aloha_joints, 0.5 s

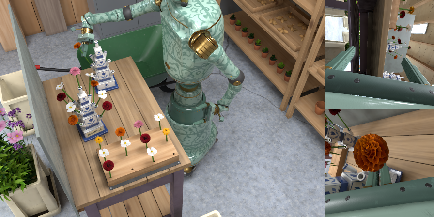R joints 45 43 -28 90 104 -78 24, 581 -238 1059, 44 63 -63, 43 -77 -47, 5. L joints -38 10 -23 56 -8 113 -147, 80 264 783, 97 15 17, -15 -13 98, 110. Torso joints 397. Base. Camera 750 1386 2330, -25 -61 -75, -91 40 -3
[-0.662, 0.179, -0.400, 0.979, -0.131, 1.980, -2.571, 1.00, 0.784, 0.759, -0.491, 1.566, 1.822, -1.366, 0.422, 0.05, 0.397, 0.000, 0.000, 0.000]

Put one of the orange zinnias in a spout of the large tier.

[-0.662, 0.179, -0.400, 0.979, -0.131, 1.980, -2.571, 1.00, 0.719, 0.747, -0.493, 1.593, 1.770, -1.309, 0.400, 0.06, 0.397, 0.000, 0.000, 0.000]
